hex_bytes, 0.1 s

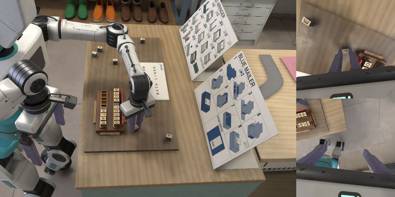R -211 716 420, 0 100 0, -25 0 -97, 128. L 43 975 658, 0 100 -1, -83 0 -56, 21. Base. Camera 1893, 8 76 64, 100 -10 0

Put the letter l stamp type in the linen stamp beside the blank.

800800800800800800000801801766800800800DD8800800800
